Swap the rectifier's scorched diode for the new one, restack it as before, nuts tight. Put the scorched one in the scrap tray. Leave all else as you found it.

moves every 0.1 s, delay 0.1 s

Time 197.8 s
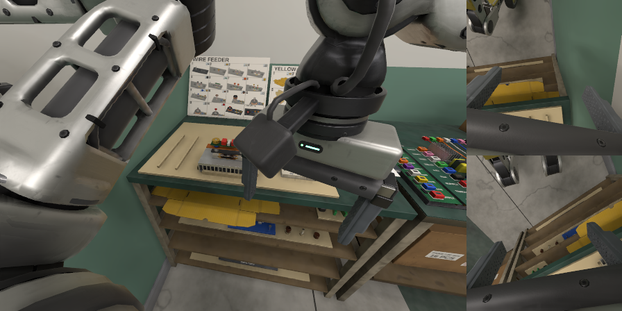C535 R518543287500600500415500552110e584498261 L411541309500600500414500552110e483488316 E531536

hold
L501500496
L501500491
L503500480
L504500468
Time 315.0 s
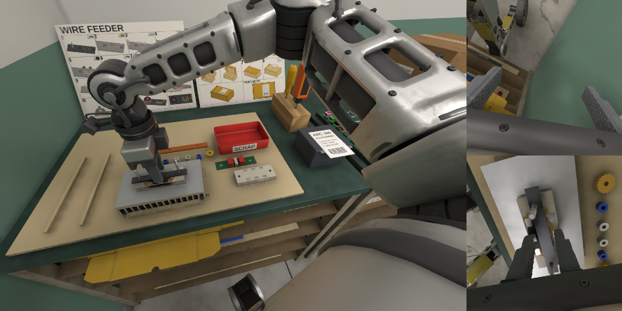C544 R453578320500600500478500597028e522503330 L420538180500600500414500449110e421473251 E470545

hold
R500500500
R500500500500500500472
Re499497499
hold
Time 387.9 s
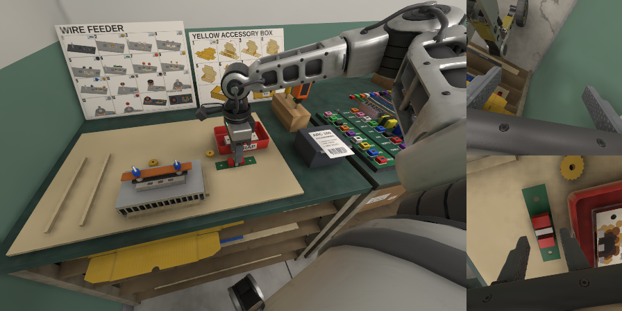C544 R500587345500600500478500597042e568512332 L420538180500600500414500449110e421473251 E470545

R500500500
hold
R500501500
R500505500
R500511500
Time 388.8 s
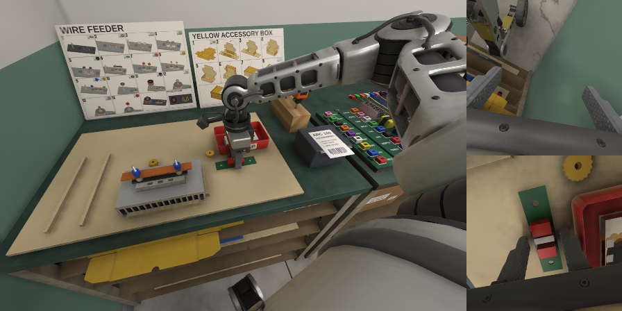C544 R501593345500600500477500597042e568514333 L420538180500600500414500449110e421473251 E470545

hold
R500500500500500500460
R500500500500500500460
R500500500500500500470
hold
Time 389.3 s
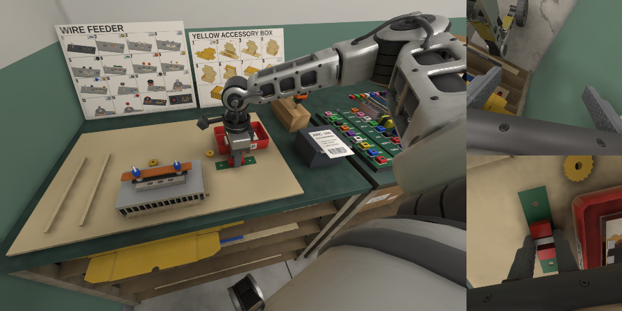C544 R501593345500600500477500597025e567514333 L420538180500600500414500449110e421473251 E470545

R500499500
R500494500
R500486500
R500473500
R500460500
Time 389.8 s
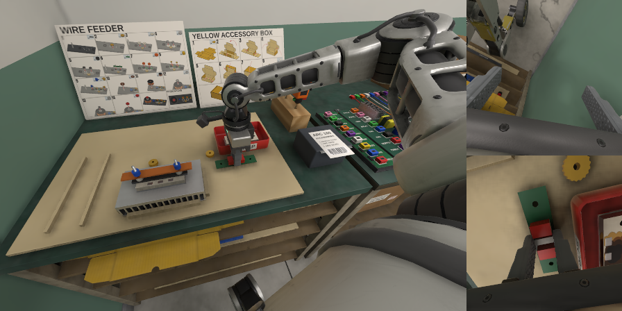C544 R501590345500600500478500597025e568514332 L420538180500600500414500449110e421473251 E470545

R498452499e504479494
R494450497
R483456491
R472466485
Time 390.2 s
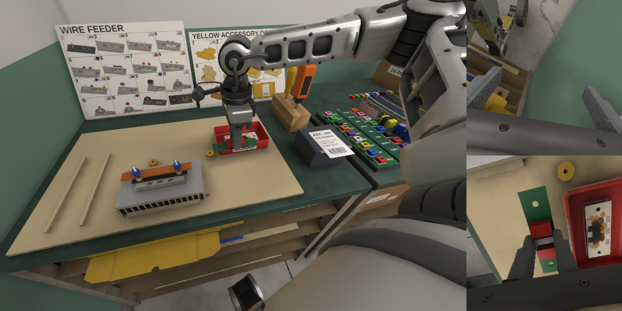C544 R499571344500600500477500597025e569506330 L420538180500600500414500449110e421473252 E470545

R462480480
R455491477
R452498475e454489503
R451500474e452491500
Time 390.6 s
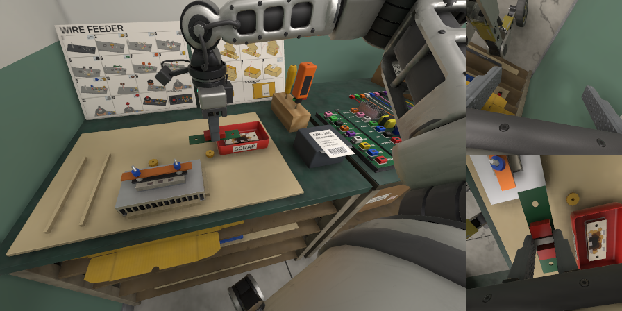C544 R484561336501600500477500597025e556500332 L420538180500600500414500449110e421473252 E470545

R451500474e452494497
R453500475e452496494
R459500478
R466501482
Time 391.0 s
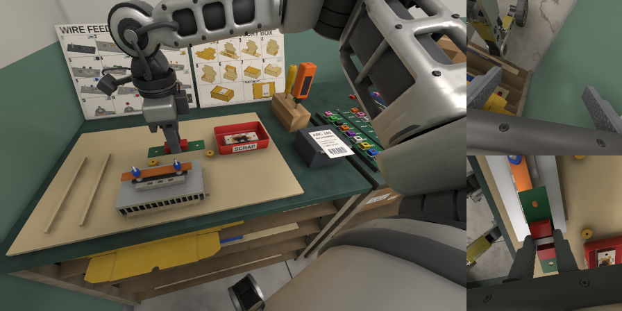C544 R464561325501600500478500597025e535497330 L420538180500600500414500449110e421473251 E470545

R479505489
R490508495
R497506499
hold
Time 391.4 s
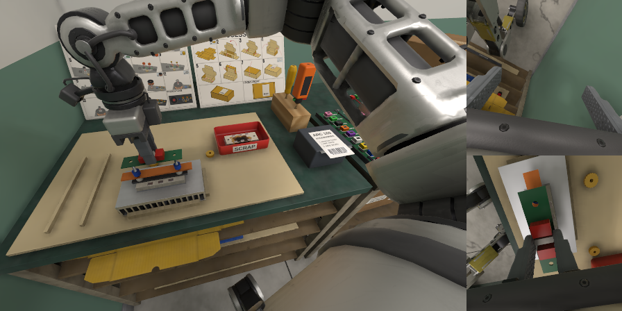C544 R454563320500600500477500597025e524498329 L420538180500600500414500449110e421473251 E470545

hold
hold
R500502500
R500505500
R501507500
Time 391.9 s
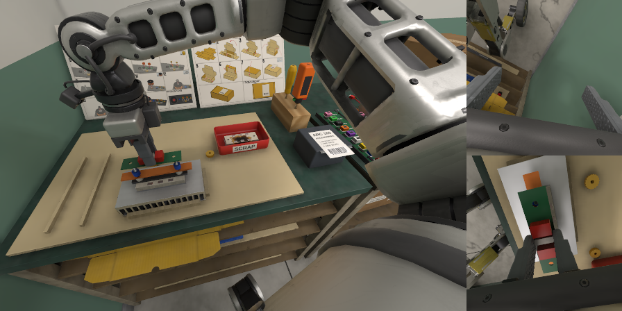C544 R453564320500600500478500597025e524498329 L420538180500600500414500449110e421473251 E470545

R501508500
R500509500
R500510500
R500508500
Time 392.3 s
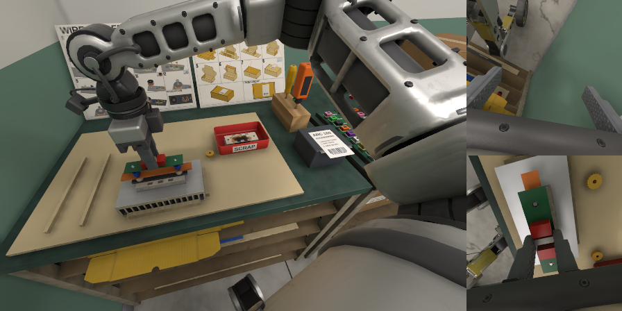C544 R454567320500600500478500597025e524500329 L420538180500600500414500449110e421473251 E470545

R500506500
hold
hold
R500501500500500500517
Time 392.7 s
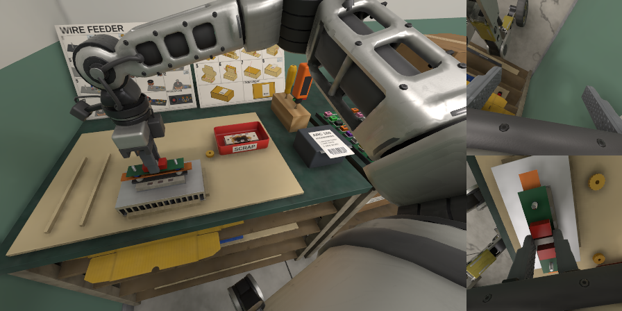C544 R454570320500600500478500597025e523501330 L420538180500600500414500449110e421473251 E470545

hold
hold
hold
R500499500
R500493500
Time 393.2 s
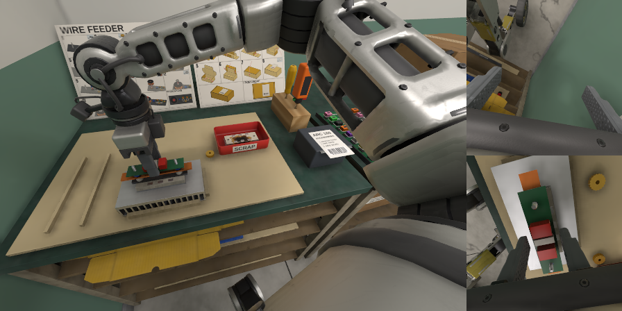C544 R454570320500600500478500597042e523501330 L420538180500600500414500449110e421473251 E470545

R501486501500500500494
R504480505500498500500
R508478511500495500500
R518485523500490500500
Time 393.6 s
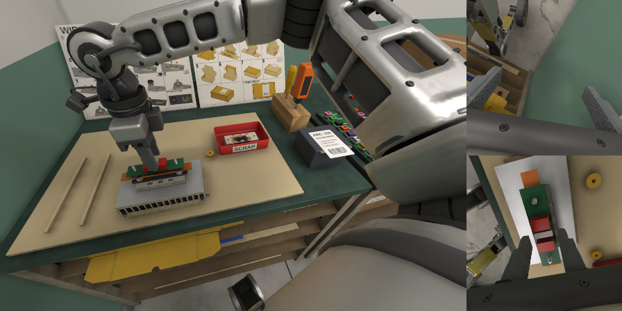C544 R454565321500600500476500597036e525499329 L420538180500600500414500449110e421473252 E470545

R527494534500485500500
R533499541500481500500
R534501543500480500500e534506506
R534505543500480500500
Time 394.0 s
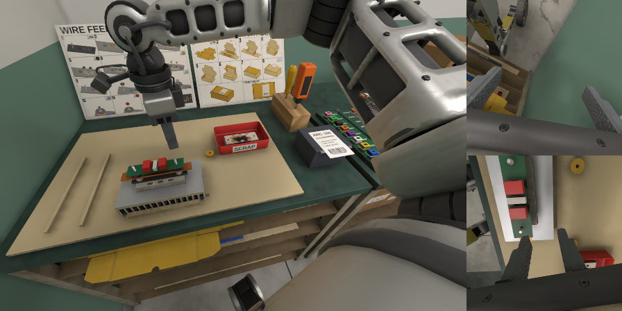C544 R466561336500600500454500589036e540501333 L420538180500600500414500449110e421473251 E470545

R532512540500481500500
R525527531500485500500
R517541521500490500500
R508547511501495499500
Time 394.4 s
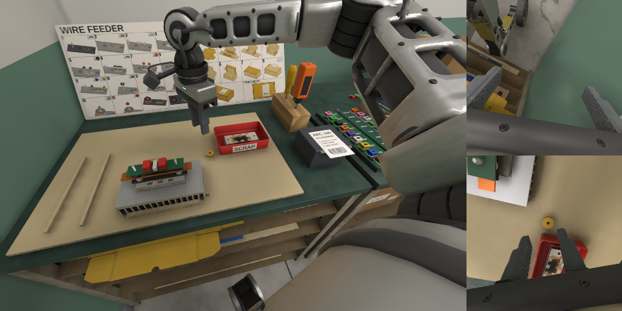C544 R478567350499600499435500576036e548505334 L420538180500600500414500449110e421473251 E470545

R503545504
R500534500
R500522499
R499510500
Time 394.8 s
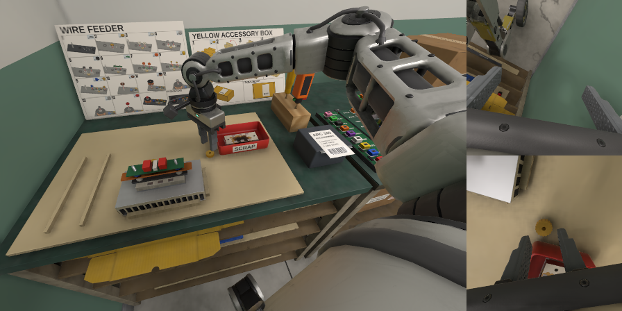C544 R480586353500600500432500573036e548515336 L420538180500600500414500449110e421473251 E470545

hold
hold
hold
R500505499
R500511499
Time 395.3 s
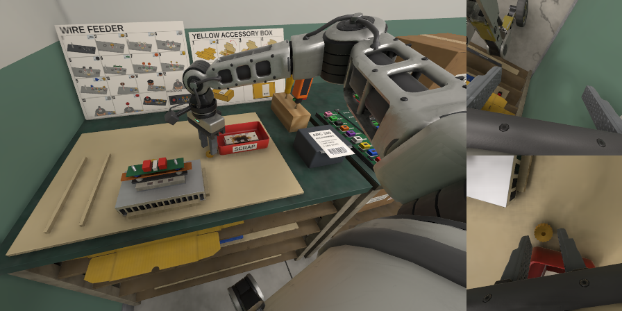C544 R480587353500600500432500573036e547516336 L420538180500600500414500449110e421473252 E470545

R500515500e498502500
R500513500e498501500
R500507500e501502500
hold
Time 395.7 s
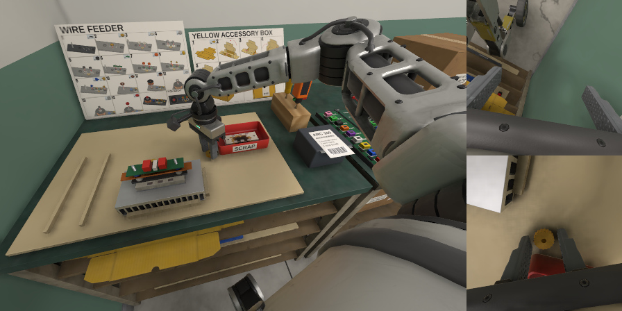C544 R480592353500600500432500573036e547516336 L420538180500600500414500449110e421473251 E470545

hold
R500500500500500500464
hold
hold
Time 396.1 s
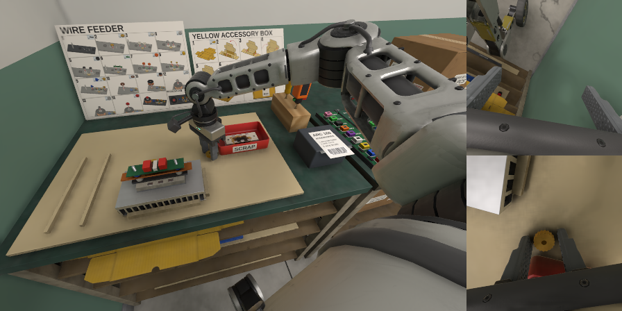C544 R480593353500600500432500573028e547517337 L420538180500600500414500449110e421473251 E470545

hold
R500499500
R500493500
R500484500
R500470500
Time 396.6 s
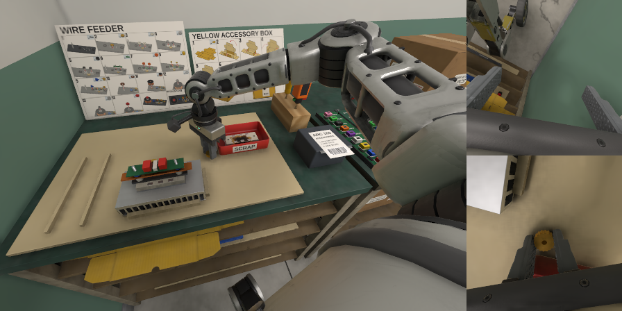C544 R480591353500600500432500573025e547516336 L420538180500600500414500449110e421473251 E470545

R500458500
R499449497
R496448491
R489457479
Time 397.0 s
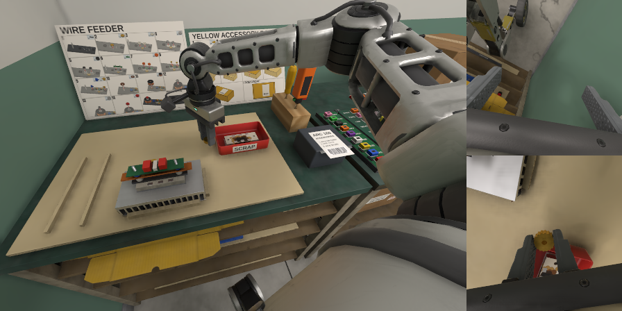C544 R479573352500600500432500573025e549508335 L420538180500600500414500449110e421473251 E470545

R483469466e488480495
R478483456e483483495
R476494452e479489496
R478500455499500500500e478492496
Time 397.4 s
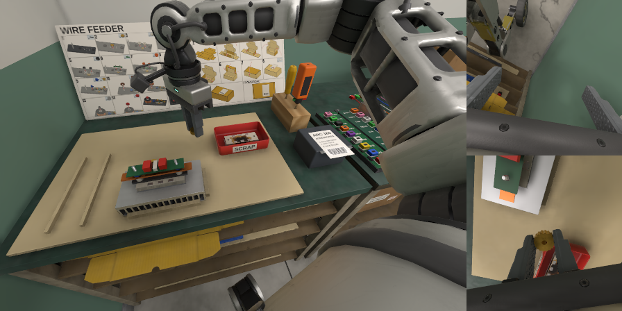C544 R473562339500600501432500573025e545502333 L420538180500600500414500449110e421473252 E470545

R481501463
R488504476
R494508488
R498506496
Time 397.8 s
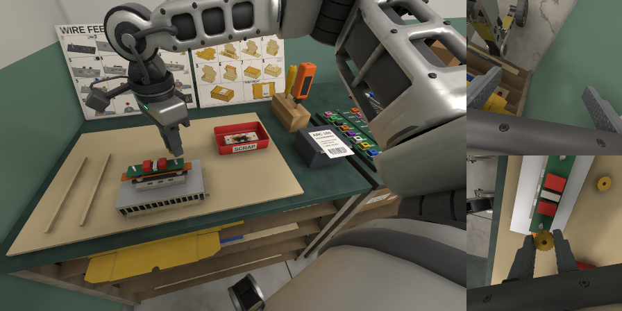C544 R465563323500600500432500573025e536499332 L420538180500600500414500449110e421473252 E470545

R499502499
hold
R500500500
hold
R500503500
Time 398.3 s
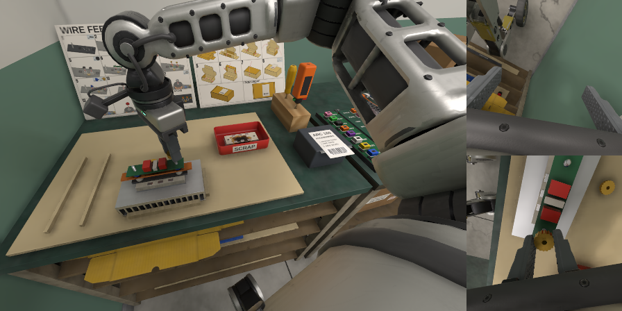C544 R465564322500600500432500573025e535500332 L420538180500600500414500449110e421473251 E470545

R500505500
R500507500
R500508500
R500510500
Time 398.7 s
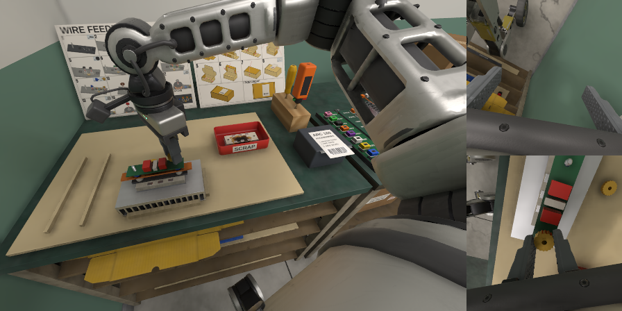C544 R465566322500600500432500573025e535501332 L420538180500600500414500449110e421473251 E470545

R501510500
hold
R500502500
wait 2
R500502500500519500500
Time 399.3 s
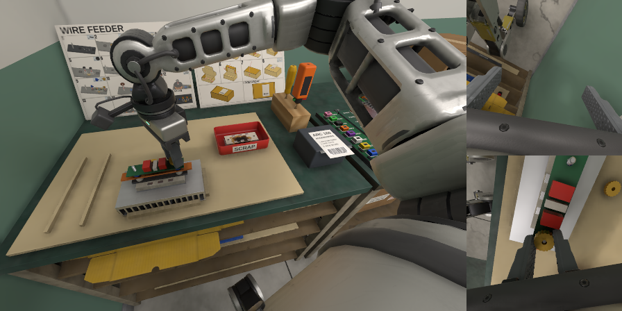C544 R465569322500600500432500573025e535502333 L420538180500600500414500449110e421473252 E470545

R500502500500539500500
R500502500500547500500
R500502500500548500500e499492497
R501502500500548500500
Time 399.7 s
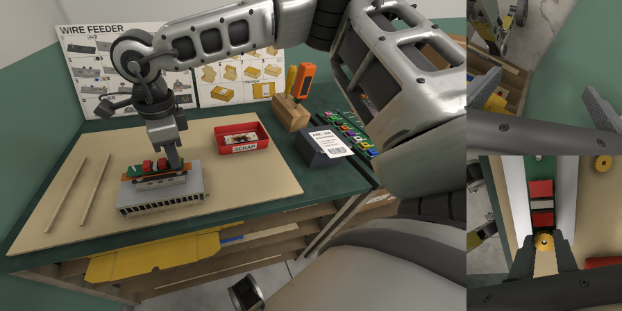C544 R465569322500600500470500595025e535501332 L420538180500600500414500449110e421473252 E470545

R501502500500545500500
R500501500500529500500
R500500500500511500510
R500500500500502500508
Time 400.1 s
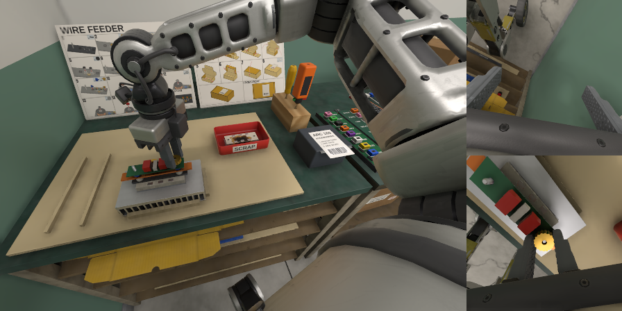C544 R465569322500600500529500596026e534498331 L420538180500600500414500449110e421473252 E470545

hold
hold
R500499500
R500494500
R500489500500496500500
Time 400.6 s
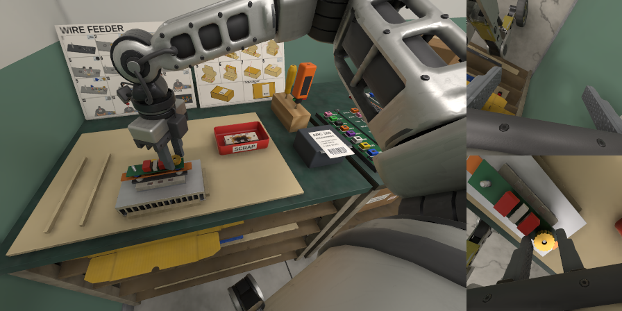C544 R465568322500600500529500596033e535497331 L420538180500600500414500449110e421473251 E470545

R500491500500475500500e502497499
R500497500500453500500
R500500500500442500500
R500500501500440500477
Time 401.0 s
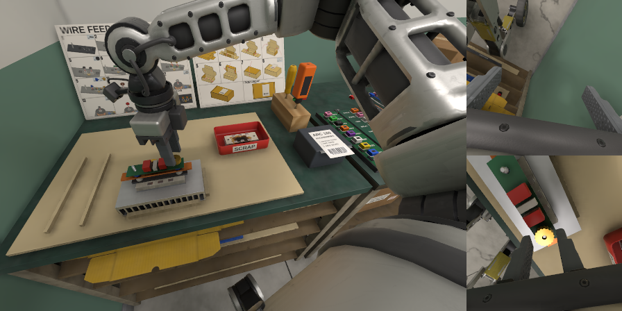C544 R465565322500600500484500599033e535499331 L420538180500600500414500449110e421473252 E470545

R501500500500440500500
R500500500500442500500e501508503
R500501500500443500500
R500500500500442500500
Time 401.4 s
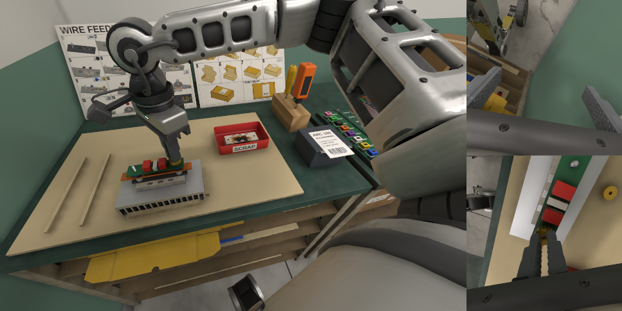C544 R465565322500600500414500551010e536503333 L420538180500600500414500449110e421473251 E470545

R500500500500442500500e500507502
R500500500500443500500
R500500500500443500500
R500500500500443500500
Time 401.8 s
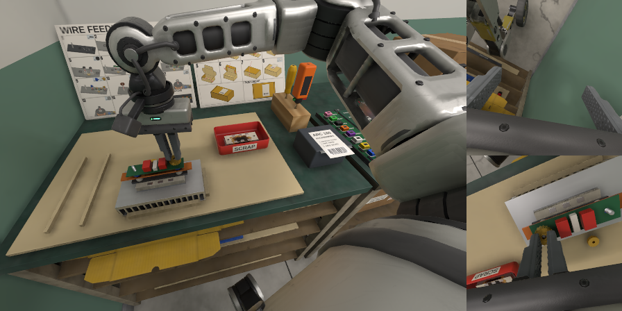C544 R465565322500600500402500480010e536505334 L420538180500600500414500449110e421473252 E470545

R500500500500443500500e499504501
R500500500501443500500
R500500500500443500500
R500501500500447500500
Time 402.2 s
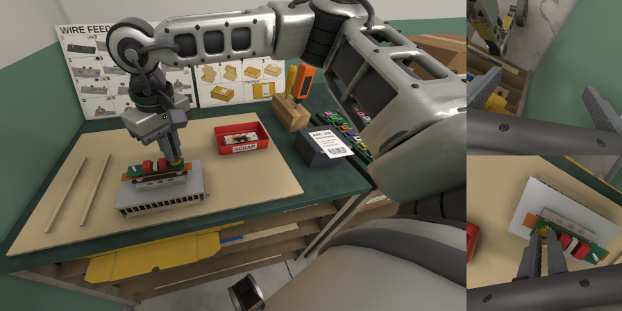C544 R465565322500600500449500414010e536508334 L420538180500600500414500449110e421473252 E470545

R500504500500466500500
R500507500500491500500
R500506500500522500500
R500505500500548500500e500495499
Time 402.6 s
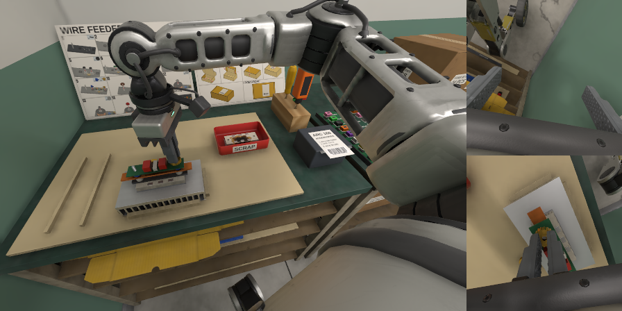C544 R465566323500600500493500400010e536511335 L420538180500600500414500449110e421473252 E470545

R500505500500560500500e499492498
R500505500500562500500e499493498
R500505500500562500500e500496499
R500505500499562500500e500496499
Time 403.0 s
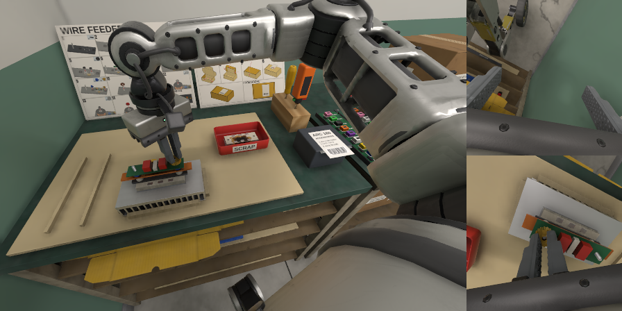C544 R465566323500600500421500439010e536507334 L420538180500600500414500449110e421473252 E470545

R500505500499563500500e499493498
R500505500500563500500
R500505500500562500500
R500505500500562500500
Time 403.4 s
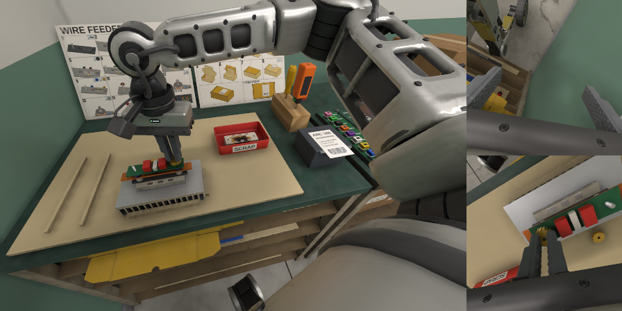C544 R465566323500600500403500524010e536504333 L420538180500600500414500449110e421473252 E470545

R500505500500562500500e497492497
R500505500500563500500e498491497
R500505500500563500500e499492497
R500505500500562500500e498492497
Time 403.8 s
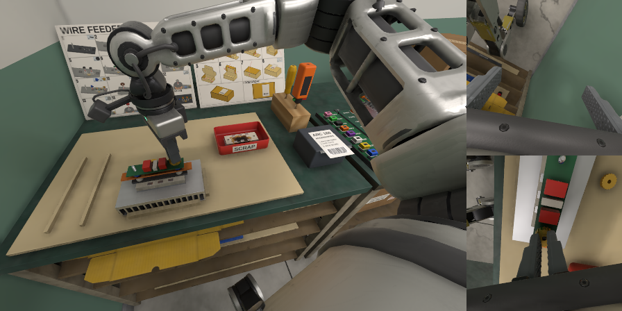C544 R465566323500600500458500591010e535501332 L420538180500600500414500449110e421473252 E470545

R500505500500562500500e498491496
R500505500500562500500e498491496
R500505501500563500500e498491496
R500505501500563500500e497489495
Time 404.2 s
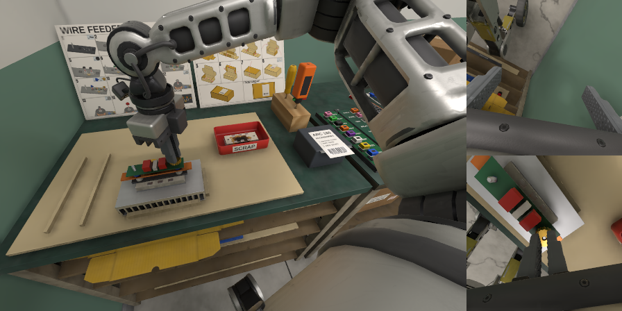C544 R465566323500600500545500590010e535496330 L420538180500600500414500449110e421473252 E470545

R500505500500562500500
R500505500500562500500
R500505500500563500500
R500505500500563500500
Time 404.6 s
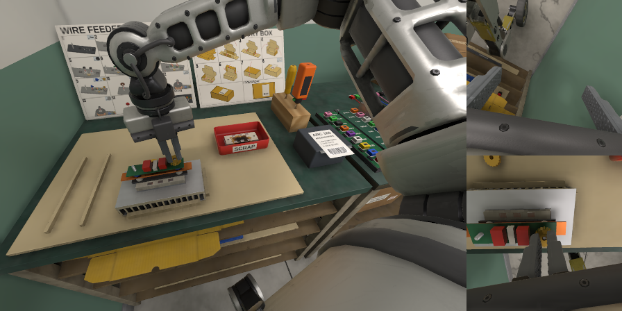C544 R465566323500600500598500521010e534491328 L420538180500600500414500449110e421473252 E470545

R500505500500562500500e494486491
R500505500500562500500e494485490
R500505500500562500500e493486490
R500505500500558500500e493487490
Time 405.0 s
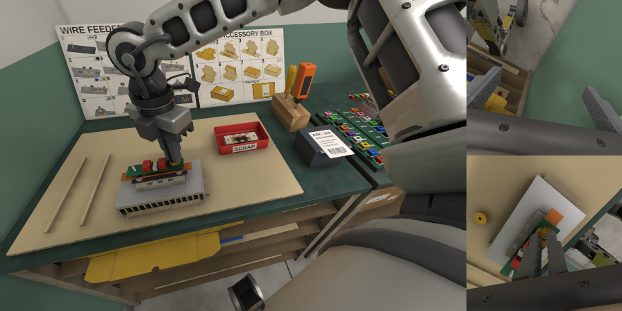C544 R465566323500600500584500446010e532487325 L420538180500600500414500449110e421473252 E470545

R500502500500538500500
R500498500
R500498500500504500500
R500498500
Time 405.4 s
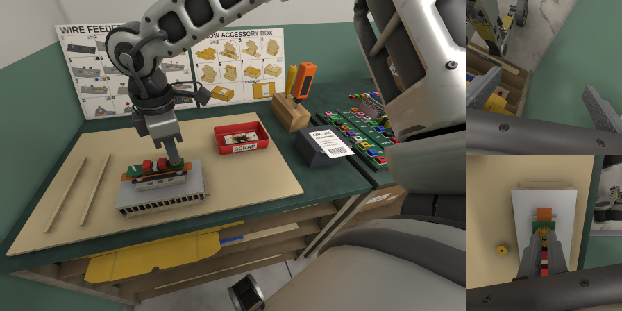C544 R465566322500600500543500410010e531482322 L420538180500600500414500449110e421473251 E470545

hold
hold
R500500500500475500500
R500500500500450500500
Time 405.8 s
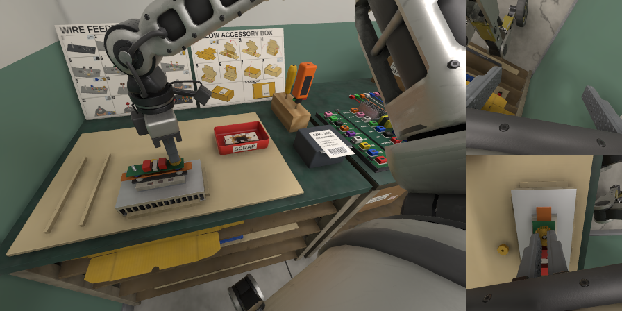C544 R465566322500600500545500411010e531483323 L420538180500600500414500449110e421473252 E470545

R500501501500440500500
R500500500500439500500
R500500500500439500500
R500500500500439500500e503512507
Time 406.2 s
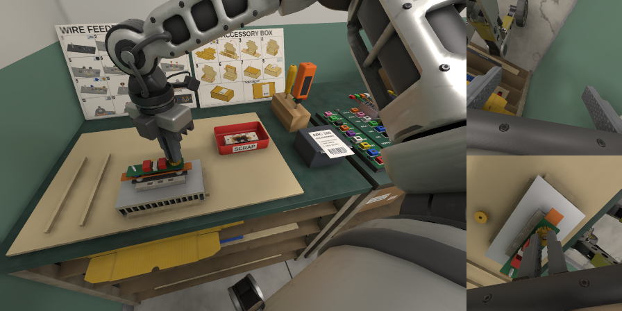C544 R465566322500600500598500478010e534490327 L420538180500600500414500449110e421473251 E470545

R500500500500439500500
R500500500500439500500
R500501500500439500500
R500501500500439500500e501510505
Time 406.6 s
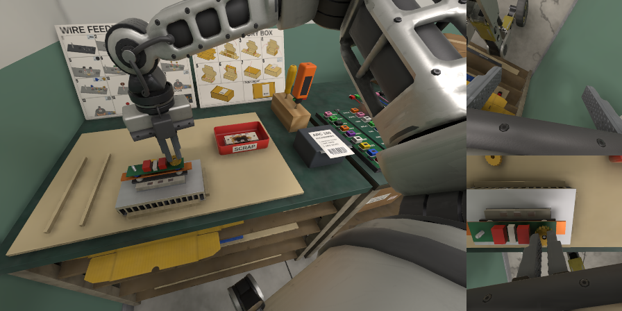C544 R465566322500600500585500553010e535494329 L420538180500600500414500449110e421473252 E470545

R500500500500439500500
R500500500500439500500
R500501500500439500500
R500500500500439500500e501508503
